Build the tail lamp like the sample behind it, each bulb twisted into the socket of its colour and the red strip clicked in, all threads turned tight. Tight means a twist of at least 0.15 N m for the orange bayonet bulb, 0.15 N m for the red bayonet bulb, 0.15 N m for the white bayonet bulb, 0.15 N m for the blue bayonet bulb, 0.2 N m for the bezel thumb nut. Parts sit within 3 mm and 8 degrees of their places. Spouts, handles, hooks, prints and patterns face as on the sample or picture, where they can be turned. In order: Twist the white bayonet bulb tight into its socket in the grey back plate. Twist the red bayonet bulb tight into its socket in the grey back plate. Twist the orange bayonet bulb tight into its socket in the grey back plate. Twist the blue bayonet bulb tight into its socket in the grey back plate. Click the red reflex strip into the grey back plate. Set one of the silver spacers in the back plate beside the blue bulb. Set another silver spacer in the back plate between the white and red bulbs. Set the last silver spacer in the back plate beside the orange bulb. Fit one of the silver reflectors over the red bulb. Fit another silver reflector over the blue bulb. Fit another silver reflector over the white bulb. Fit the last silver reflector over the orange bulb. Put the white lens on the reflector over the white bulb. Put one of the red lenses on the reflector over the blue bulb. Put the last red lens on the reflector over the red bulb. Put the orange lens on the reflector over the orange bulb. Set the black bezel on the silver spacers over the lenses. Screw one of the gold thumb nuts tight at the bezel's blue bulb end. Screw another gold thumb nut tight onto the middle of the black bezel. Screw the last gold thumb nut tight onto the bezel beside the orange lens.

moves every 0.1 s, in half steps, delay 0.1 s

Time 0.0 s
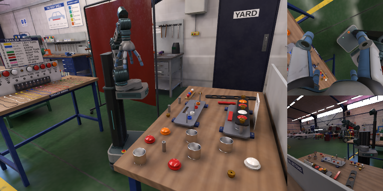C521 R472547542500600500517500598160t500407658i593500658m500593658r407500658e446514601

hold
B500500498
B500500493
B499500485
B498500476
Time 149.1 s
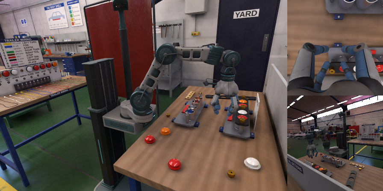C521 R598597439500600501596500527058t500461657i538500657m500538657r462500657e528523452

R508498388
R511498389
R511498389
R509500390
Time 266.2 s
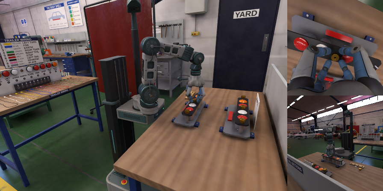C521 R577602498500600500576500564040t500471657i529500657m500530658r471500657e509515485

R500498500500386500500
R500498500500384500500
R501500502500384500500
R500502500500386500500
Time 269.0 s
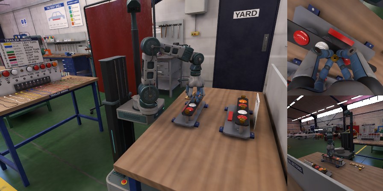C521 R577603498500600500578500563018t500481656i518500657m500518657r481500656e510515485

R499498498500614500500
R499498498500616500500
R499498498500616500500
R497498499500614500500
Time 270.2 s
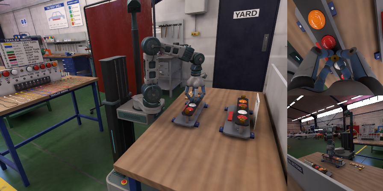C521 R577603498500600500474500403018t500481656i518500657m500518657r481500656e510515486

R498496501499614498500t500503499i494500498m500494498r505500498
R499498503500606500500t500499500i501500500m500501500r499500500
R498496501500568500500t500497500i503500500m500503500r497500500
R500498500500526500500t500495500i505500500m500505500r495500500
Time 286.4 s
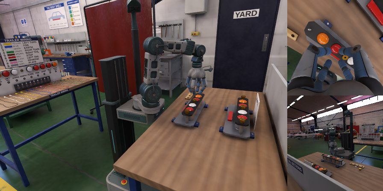C521 R582593511500600500449500414037t500472657i528500657m500528657r472500658e514515487

R529510568500408500500
R529510568502410499500
R531510567502410499500
R530512565500408500500
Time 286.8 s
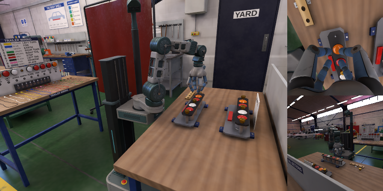C521 R589595525500600500514500401037t500472657i528500657m500528657r472500658e524516493

R528512566500408500500
R529510568502410499500
R529510568502410499500
R529510568500408500500
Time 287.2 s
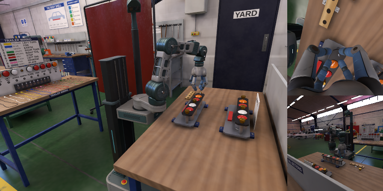C521 R595598540500600500572500431037t500472657i528500657m500528657r472500658e534518501

R529510568500408500500e541522541
R529510568502408499500
R528512566502408499500
R529512568502408499500
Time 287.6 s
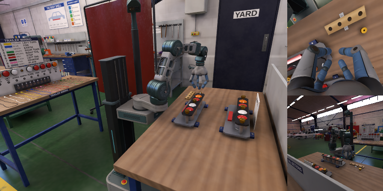C521 R601600554499600500600501492037t500472657i529500657m500528657r472500658e544522510

R529512568499410498500
R528510566501410497500
R529510568502408499500
R531512567500408500500
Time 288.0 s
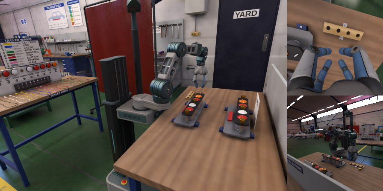C521 R607602569500600500583500555037t500472657i529500657m500528657r472500658e552526521

R528514566500408500500
R526520561502408499500
R522522554502410499500
R517524536501410497500
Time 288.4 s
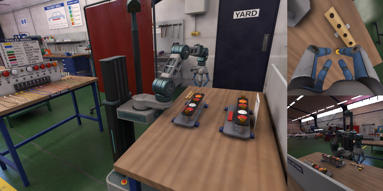C521 R613606582499600500530500595037t500472657i529500657m500528657r471500658e560531532

R509522520501414497500e509520516
R503514505502446499500
R500504500500480500500
hold
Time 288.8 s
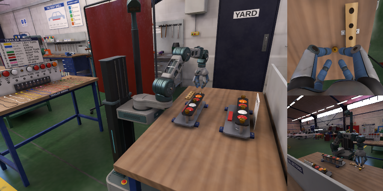C521 R615610586499600500482500598037t500472657i529500657m500528657r471500658e563535536

hold
hold
R499518498
R501536497
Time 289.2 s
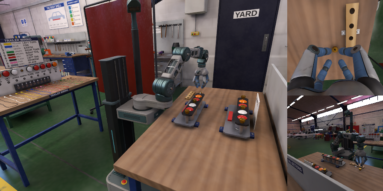C521 R615610586500600500482500598037t500472657i528500657m500528657r471500658e563535537

R501548497
R500548500
R498544501
R500534500
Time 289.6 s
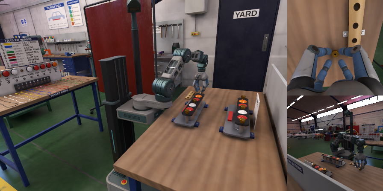C521 R615620586500600500482500598037t500472657i528500657m500528657r471500658e564538537

R501524497
R500514500t500506500i494500500m500495500r506500500
R500506500t500512500i488500500m500488500r512500500
R500502500r512500500
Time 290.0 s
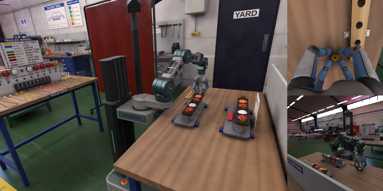C521 R615624586500600500482500598032t500475657i526500657m500526657r474500658e565539538

Rt500504499i494500498m500494498r506500498
Rt500507495i489500493m500488493r512500493
Rt500513492i481500489m500480488r520500488
Ri480500489m500479488r521500488
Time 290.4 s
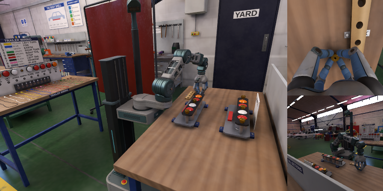C521 R615624586500600500482500598019t500481657i519500656m500519657r481500657e565539538

hold
hold
R495492489
R491484476500498500500
R484472457500484500500
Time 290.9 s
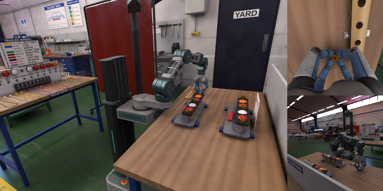C521 R615624585500600500482500598018t500482656i519500656m500519656r481500657e565539537

R480462441500470500500
R476456429500464500500
R475452426500464500500
R474452424500462500500
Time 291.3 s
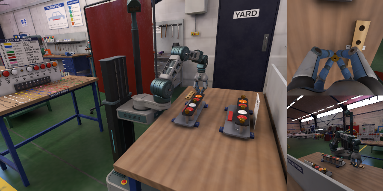C521 R611617574500600500465500594018t500482656i519500656m500519656r481500657e558533527

R474452424498462501500
R474452424498464501500
R474452424499464503500
R474452424501462502500
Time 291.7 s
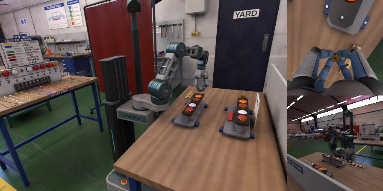C521 R605607557501600500441500581018t500482656i519500656m500519656r481500657e549525515

R475452426500462500500
R476456429498464501500
R478464438498464501500
R485482452498462501500
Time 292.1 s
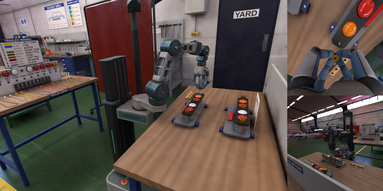C521 R600597542500600500421500562018t500482656i519500656m500519656r481500657e539520504

R490496469500464500500
R496502486500478500500
hold
R500500500498500501500
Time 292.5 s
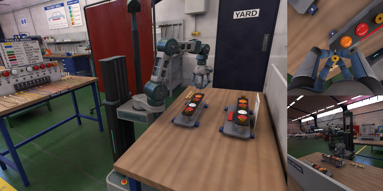C521 R598595534500600500409500541018t500482656i519500656m500519656r481500657e535519500

hold
hold
R500508500
R500518500
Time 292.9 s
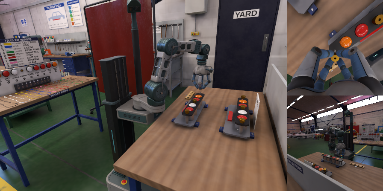C521 R598595534500600500409500541018t500482656i519500656m500519656r481500657e535519500

R502524499
R500524500
R500524500
R500524500e502510499
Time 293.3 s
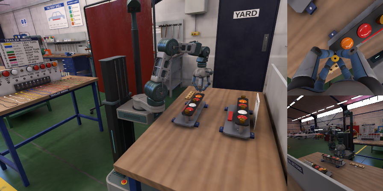C521 R598599534500600500409500541018t500482656i519500656m500519656r481500657e536519501

R500518500
R500510500
R500504500
hold
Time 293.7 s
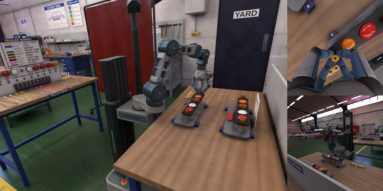C521 R598603534500600500409500541018t500482656i519500656m500519656r481500656e536521501

hold
R500502500500544500500
R500502500500588500500
R500502500500608500500
R500502500500610500500
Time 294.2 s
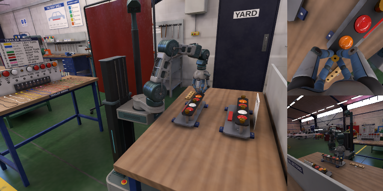C521 R598603534500600500425500567018t500481656i519500656m500519656r481500656e536521501

R500500500500610500500
R500500500500610500500
R500500500500610500500
R500500500500610500500
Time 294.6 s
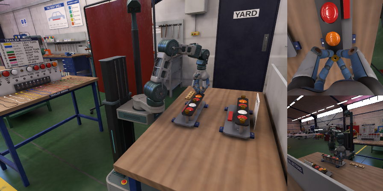C521 R598603534500600500496500600018t500481656i519500656m500519656r481500656e536520501

R500500500500608500500e499506498
R500500500500608500500
R500500500500608500500
R500500500501610502500
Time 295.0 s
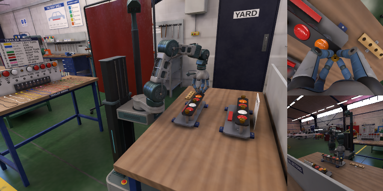C521 R598603534500600500568500573018t500482656i519500656m500519656r481500656e536521501

R500500500500610500500
R500500500500608500500i482499490r520499489
R499500498500608500500
R499500498500608500500
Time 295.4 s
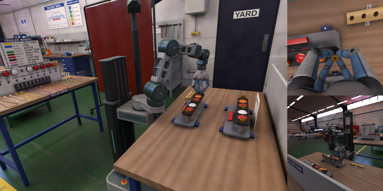C521 R598603534500600500600500502018t500482656i519500656m500519656r481500656e536520501

R500500500500610500500
R500500500500610500500e498506496
R499500498500608500500
R499500498500608500500
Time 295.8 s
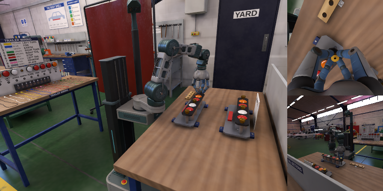C521 R598603534500600500572500430018t500482656i519500656m500519656r481500656e536521501

R499500498500610500500
R499500498500610500500
R499500498500608500500
R499500498500608500500t500509496i486499493m500484492r515499492
